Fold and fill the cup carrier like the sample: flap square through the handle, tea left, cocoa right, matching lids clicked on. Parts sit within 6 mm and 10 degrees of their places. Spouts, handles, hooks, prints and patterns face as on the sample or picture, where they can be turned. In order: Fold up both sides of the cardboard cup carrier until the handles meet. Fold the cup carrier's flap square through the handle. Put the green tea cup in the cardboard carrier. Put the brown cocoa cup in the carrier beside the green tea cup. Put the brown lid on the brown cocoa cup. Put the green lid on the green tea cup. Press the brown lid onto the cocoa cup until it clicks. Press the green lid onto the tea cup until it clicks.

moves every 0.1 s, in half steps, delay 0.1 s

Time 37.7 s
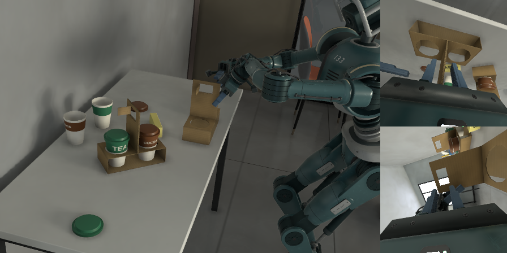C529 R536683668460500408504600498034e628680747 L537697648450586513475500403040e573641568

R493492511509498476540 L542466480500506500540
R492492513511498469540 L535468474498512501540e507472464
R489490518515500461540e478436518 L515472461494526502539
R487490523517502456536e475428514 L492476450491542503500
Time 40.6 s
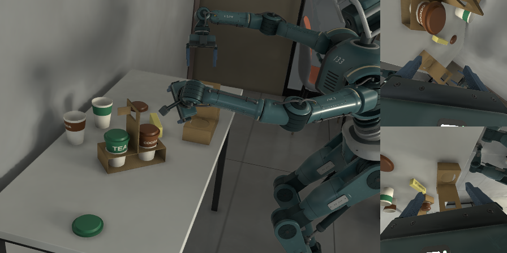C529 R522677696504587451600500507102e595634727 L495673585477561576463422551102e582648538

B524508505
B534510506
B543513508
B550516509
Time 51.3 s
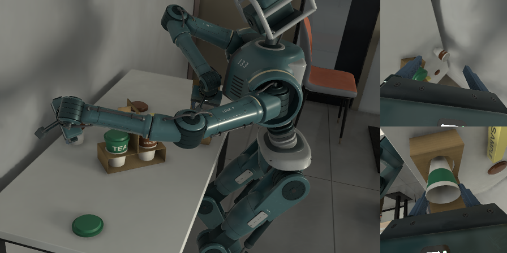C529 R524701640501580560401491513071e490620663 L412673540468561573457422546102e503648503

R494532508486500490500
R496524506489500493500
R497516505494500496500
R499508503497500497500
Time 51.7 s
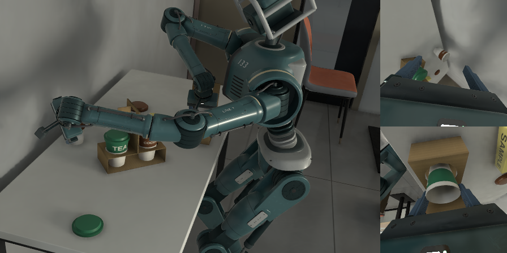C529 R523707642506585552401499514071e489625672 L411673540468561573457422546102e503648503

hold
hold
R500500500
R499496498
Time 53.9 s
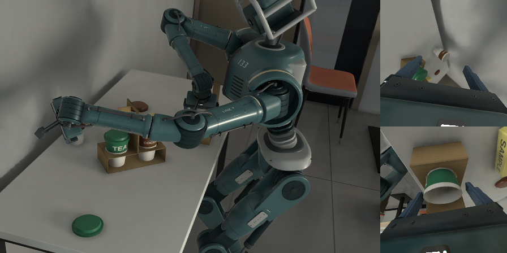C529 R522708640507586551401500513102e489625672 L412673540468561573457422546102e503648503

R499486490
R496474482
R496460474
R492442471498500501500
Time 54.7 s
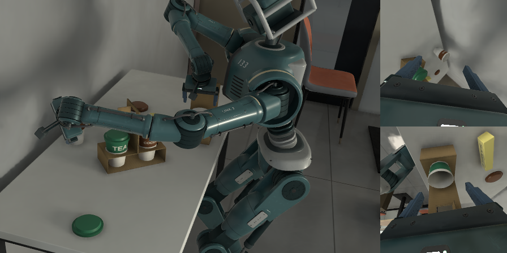C529 R519687632507588547401501513102e492615673 L411673540468561573457422546102e503648503

R482408491494500502500
R485428494496500499500
R491452497497500499500
R495474497498500501500
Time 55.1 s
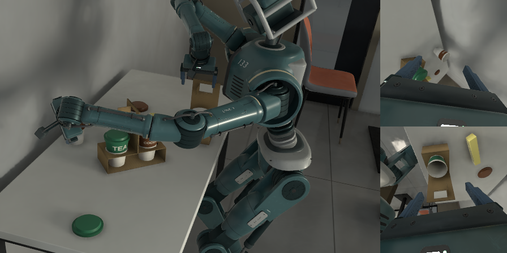C529 R516670630506590543401500512102e498605679 L412673540468561573457422546102e503648503

R497490499
hold
hold
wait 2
B499498498
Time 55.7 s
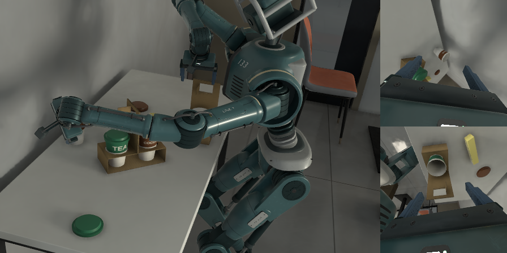C529 R515667630506590543401500512102e499604679 L412673540468561573457422546102e503648503

B497493492
B495486484
B493479476
B492473469
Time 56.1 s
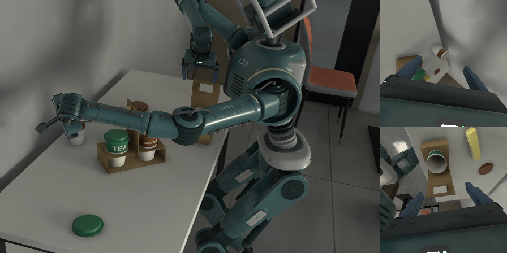C529 R518667636507590543401500516102e502604684 L411673549471560574458422547102e502648508

B490469464
B489467462
B489467463
B490469465
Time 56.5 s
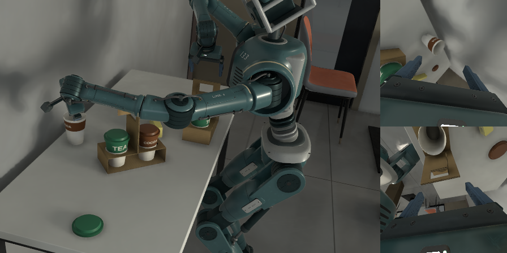C529 R525667656512590541403500526102e514604704 L410673581479561577464422551102e496648529

B491473468
B492478474
B495484481
B497492490
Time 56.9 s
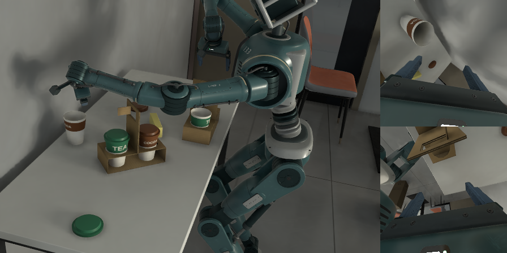C529 R534667672515590540406500535102e528604722 L412673608486561578468422555102e493648549

hold
hold
hold
hold
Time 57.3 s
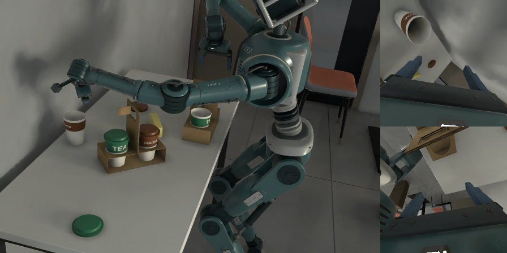C529 R535667673516590540407500536102e530604725 L413673610486561578469422555102e493648553

hold
hold
R493504504499506503505 L500502500499496496500
R482512510498514507500 L500506500496490489500
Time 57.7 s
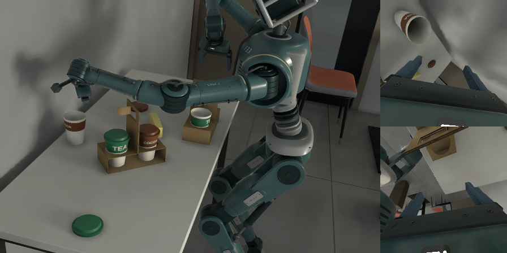C529 R535667673515590540407500536102e530604725 L413673610486561578469422555102e493648553

R465522516496526512500 L498510501495480478500
R451532523494540515500 L498514501492470471500
R436538530494552519500 L498516501490460463500
R424542531492558521500 L496516501491454459500
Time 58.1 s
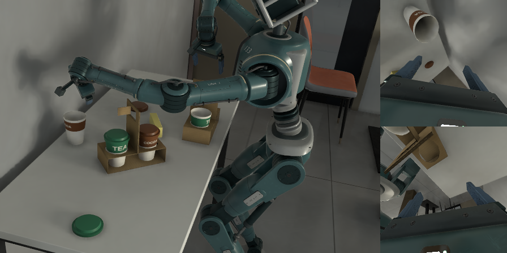C529 R528671676516593535415495553107e532607730 L412675610485565574451430552102e493648552

R418542531492562520500 L494518502491450459500
R415542530491564518500 L494518502491448461500
R414540526490564516500e505522522 L495516504492446463500e497480505
R415538524492564513500 L493516504492444465500e497478509
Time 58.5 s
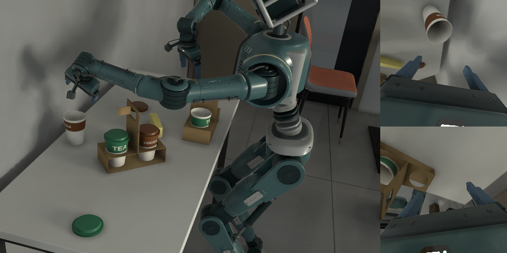C529 R511680683515596521449489585107e534613738 L411679610480575563418452531102e493645553

R417538523491566511500 L491516503494442468500
R416540521490566509500 L491518503494442470500
R418542519490566508500 L491518503495440472500
R421544516491564505500 L491518503496438474500
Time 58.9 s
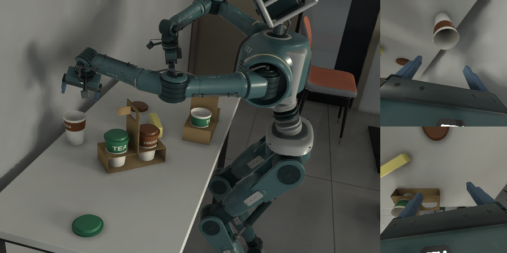C529 R490689689514599505502494600107e533619740 L409683611475584548403477489102e492642555

R422546513492564503500 L489518506498438475500
R425548510491566499500 L489520506499438477500e494484527
R429550507489566497500 L489524504498436482500
R434554505488566496500 L488526502499436484500
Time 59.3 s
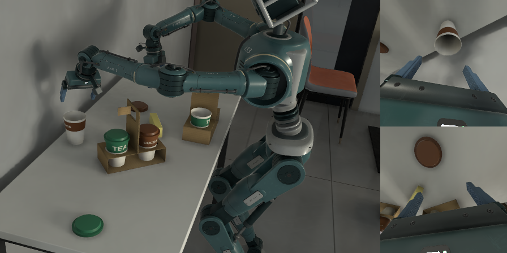C529 R474700692513599492549501587107e528627738 L407687612470589534416492446102e491639560

R441560499489566493500 L487530504500436487500
R448566496491564490500 L485534507501436489500
R458564493491556490500 L487534504501442491500
R468558492492546490500 L491530503501452496500
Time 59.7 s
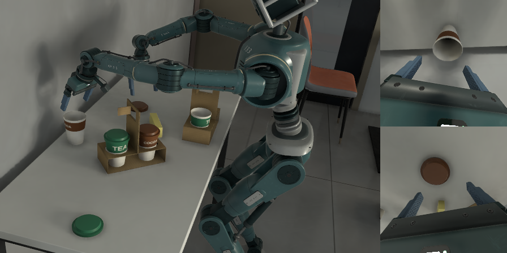C529 R462713692512597477584502554107e523638733 L404694613466592519449499414102e489639567

R480542492496532493500 L492522503501466497500
R490526495497520497500 L494514502502478499500
R495512497497510499500 L498506501
L501502502500498500500
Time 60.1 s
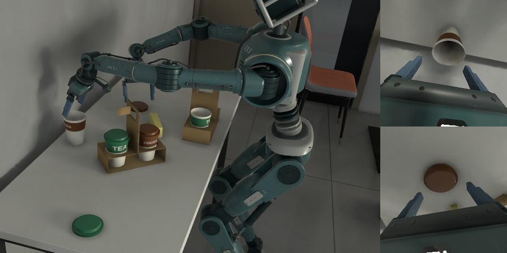C529 R458721691511595471594500535107e521646728 L403698614464593511470500405102e488641572

hold
hold
hold
R499506503500500500497 L501506496500500500497
R497514503500500500496 L502512493500500500496
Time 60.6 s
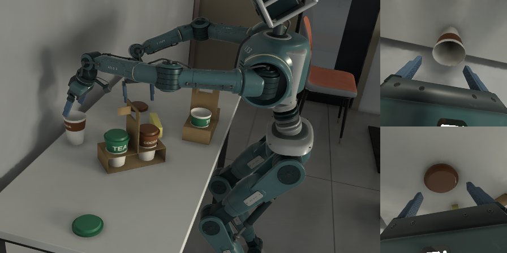C529 R458721691511595471594500535107e520646728 L403698614464593511470500405102e488641572

R497524503 L501524491
R497530503500500500497 L499532492500500500497e499510496
R499526503 L500538494e498510501
R498516501500500500497 L499534498500500500497
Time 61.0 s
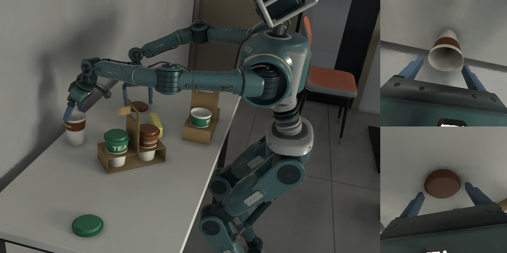C529 R457726692511595471594500535100e520649727 L403704612464593511470500405095e488643571

R500508500 L500526500
R500502500500500500497 L501514502500500500497
hold
R500500500500500500497 L500502500500500500497
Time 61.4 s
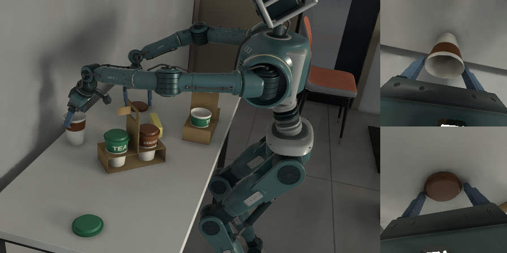C529 R457728692511595471594500535094e520651726 L403708612464593511470500405089e488645572

hold
R500498500500500500497 L500500500500500500497
hold
L500498500500500500497
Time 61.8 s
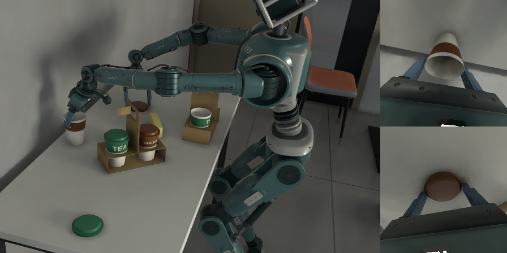C529 R457728692511595471594500535089e520651726 L403709612464593511470500405083e488645572

hold
L500500500500500500497
hold
hold
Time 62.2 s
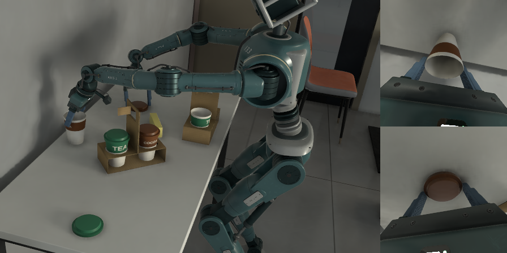C529 R457728692511595471594500535089e520651726 L403708612464593511470500405078e488645572

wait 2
L500500500500500500497
L500500500500500500496
R500494500 L500494500
R500488500 L500486500
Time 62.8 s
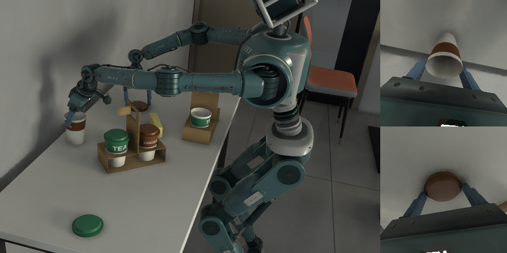C529 R457728692511595471594500535089e520651726 L403708612464593511470500405075e488645572

R500474500 L501472502498502501500
R500464500 L503464503498506501500
R500462500 L510462511492514501500
R500468500 L520464521485526499500
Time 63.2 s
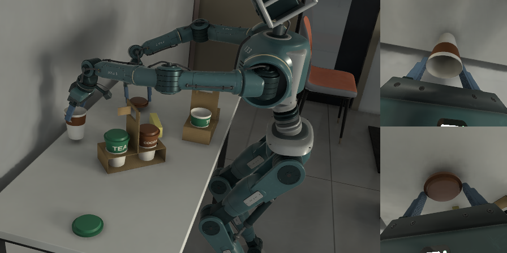C529 R457721692511595471594500534089e520648727 L404702613464593511467499406074e488643571

R500480500 L530474534478540499500
R500490500 L538484540476552497500
L544490544473558496500
L549492545472560497500e501476516
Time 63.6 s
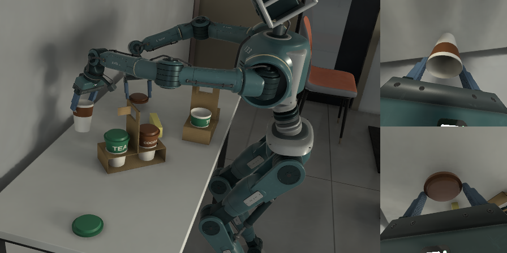C529 R457718692511595471594500535089e520645728 L410697620468595506439485422074e488639573

L553492546472560497497
L557492544473560494496
L559492544474562492509
L561492543474562492497
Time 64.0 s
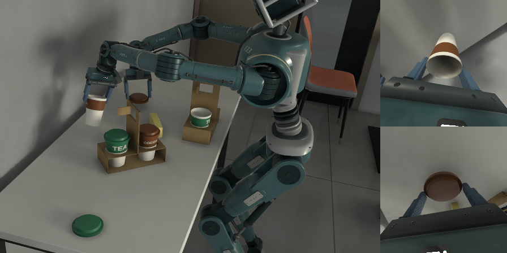C529 R457718692511595471594500535089e520645728 L420696628472596500414475455073e488634576

L563490543476562491500
L564490542478560490500e502478525
L566490541477562489496
L568490541477562487509
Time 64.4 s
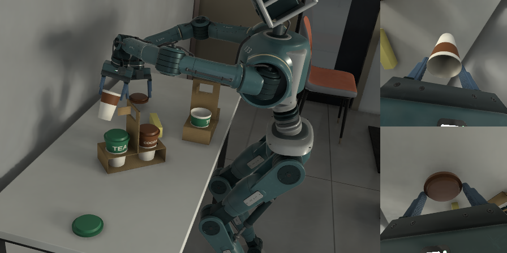C529 R457718692511595471594500535089e520645728 L435694639478597493403479509071e489631580

L570490540479562486497
L572490539480562485496
L574490539482562485509
L575490536482562483497e506486536
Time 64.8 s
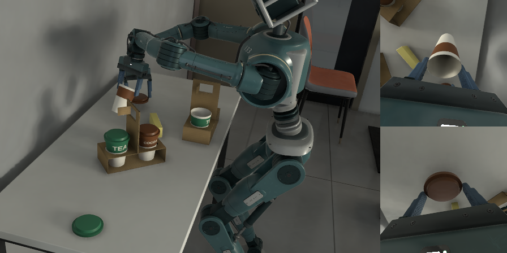C529 R457718692511595471594500535089e520645728 L449692646483598487414491550070e489628586

L575490536482562483500e508486535
L577492536483562480509e508490537
L581492534485562480500
L580490532485562480497
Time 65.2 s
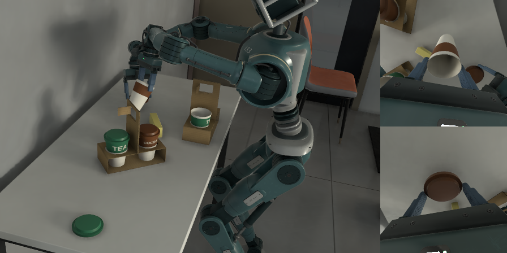C529 R457718692511595471594500535089e520645728 L467689655489597480450512586070e491626594

L582490530486560477509
L581492528486560477500
L585494527488562477497e511500539
L587494526489562474509e513500538
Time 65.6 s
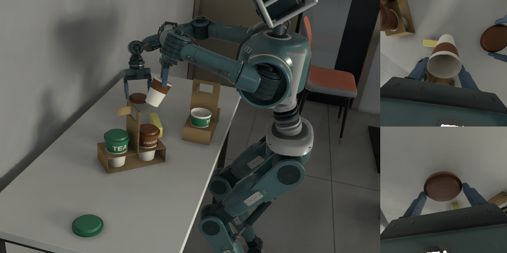C529 R457718692511595471594500535089e520645728 L482688661494596474490525596070e493626602

L586494524489560474500e513506538
L587496520491560473500e513508538
L587496515491560472500
L588498511492560469500e516502537
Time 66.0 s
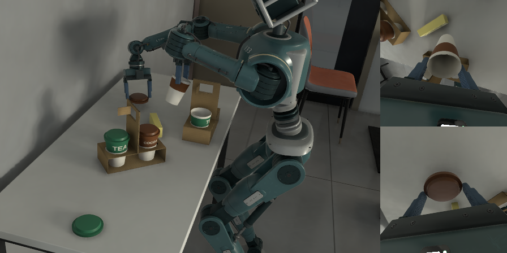C529 R457718692511595471594500535089e520645728 L501687666498595468539530587071e496626610

L589502507492558469500e518496534
L589504500494556470500e516498528
L580506493495552472500
L568506488496544474500
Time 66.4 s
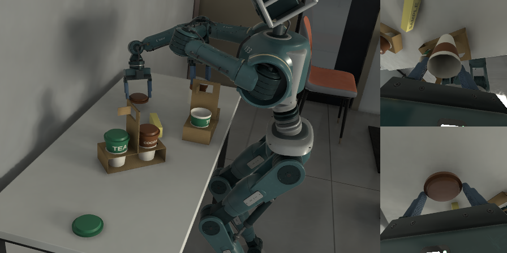C529 R457718692511595471594500535089e520645728 L522687668504592461581519555070e499627617

L549506488498532480500
L531506492498520488500
L515504495
hold
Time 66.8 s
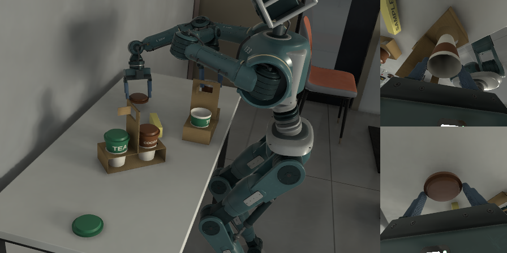C529 R457718692511595471594500535089e521645728 L532688666507591458593509536070e500631620

hold
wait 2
L497506499502500499500
L496512499504500499500
L493526498506500498500
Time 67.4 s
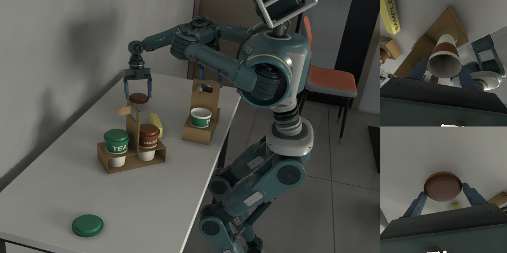C529 R457718692511595471594500535089e521645728 L532689665507591459593509537070e500631620

L493536498508502497500
L495542497508500497500e489518487
L495544497506500498500e493518492
L497542497505500496500e492524490
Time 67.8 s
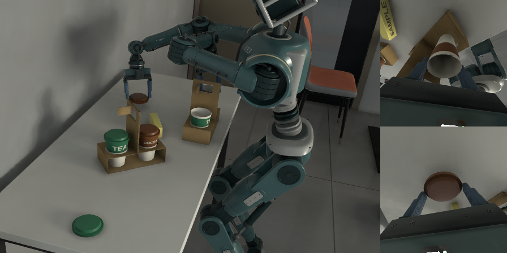C529 R457718692511595471594500534089e520645728 L531696665509592463593506537070e498635617

L497540497504500494500e492528488
L495538497506500494500e491524484
L497536497506500494500e491522484
L497528497505500496500e496514489
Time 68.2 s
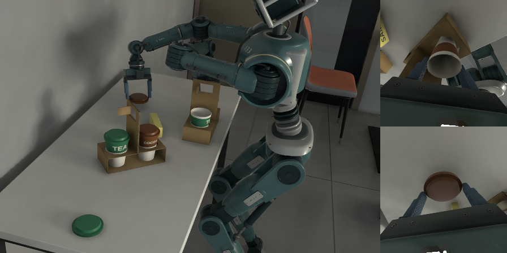C529 R457718692511595471594500535089e520645728 L530705664512593466593501537070e496640615

Re500498500 L499518498
L497508499
L497506499500500500509
hold
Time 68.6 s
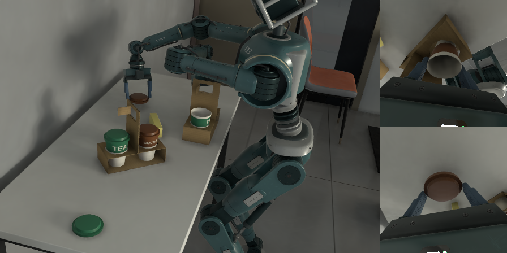C529 R457718692511595471594500535089e520644728 L530708664514594468593498536071e495642613

hold
hold
hold
L498502501500500500536
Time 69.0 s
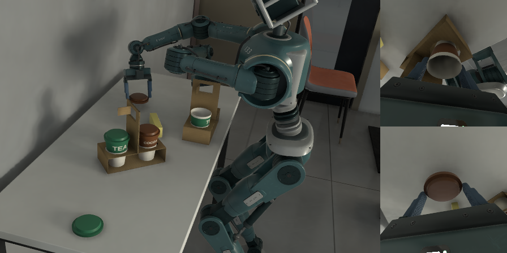C529 R457718692511595471594500535089e520644728 L529708664514594468593498536071e495642613

R502498499 L497500503
R511494496 L494488508
R521490493 L492474513500498500500
R532486487497500499500 L482458515499492503500
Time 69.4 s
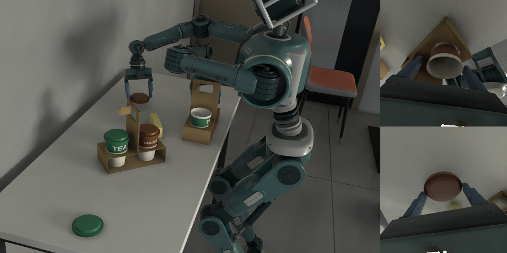C529 R459717692511595471594500535089e521644729 L528707665514594468593498537103e495642613

R537484486 L470446512498484507500
R540482487497498499500 L454438494498470513500
R538480487497498499500 L441436473496458520500
R534480489497500499500 L431436451496446527500e485438435
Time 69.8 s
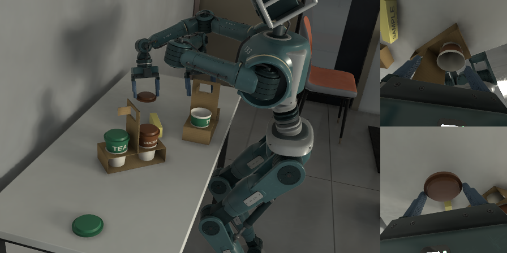C529 R467714689512594469594500535089e525640735 L521695665513594470585505552107e495636612

R530480490497500499500 L424438437497436530500e486436418
R529478492497500497500 L422444423497432530500e490442406
R529478492497500497500 L422450416499432528500e497448402
R529478492 L425454413501432527500
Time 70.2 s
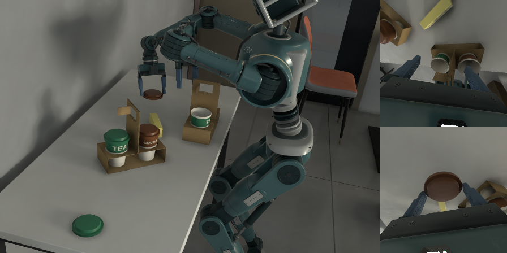C529 R473709687513594468594499535089e528636740 L505682651506596473550521584107e492623595

R529478492497500499500 L427460408501432529500
R529480492497498499500 L430466403501432529500
R528478495497498499500 L431468401502432527500e522476396
R528478495497500499500 L434472397504432526500e529480398
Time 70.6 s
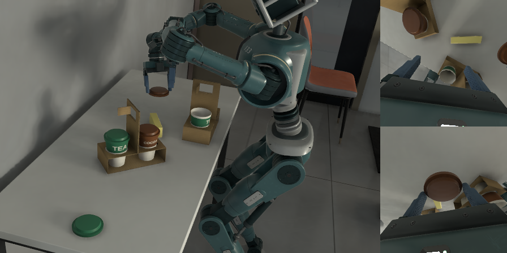C529 R480705685513593466593499536089e532633743 L489674631499597476497524597107e493615572

R529480492497500499500 L436476397506432525500e532490401
R529480492497500499500 L438482394508432525500e538500403
R529480492497500499500 L440486394508432525500
R529480492497500497500 L441490391508432525500
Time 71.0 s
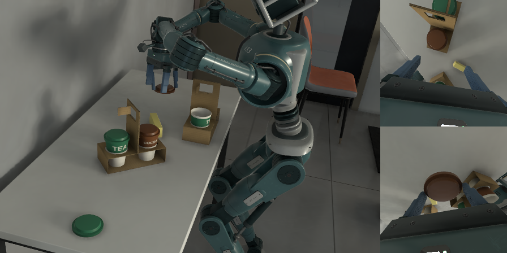C529 R486700684514592464594500535089e535630747 L476669608492598480446513583107e500613550

R529480492 L443494390509434522500
R529482492497498499500 L445498390511434522500e547522425
R529484492497498499500 L447502389514432523500e549524431
R531484492497500499500 L448506389516432522500e547530438
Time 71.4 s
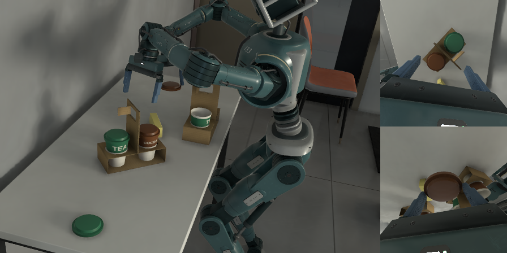C529 R491696682515592463593499536089e539628749 L465668587486597482415498552107e510618533

R533484491497500499500 L448512387515434520500e545534445
R533486491497500499500 L450516386517434520500e543538452
R532486489497500499500 L452520387517432520500e541536459
R534486489497500499500 L455528389519432519500e539536464
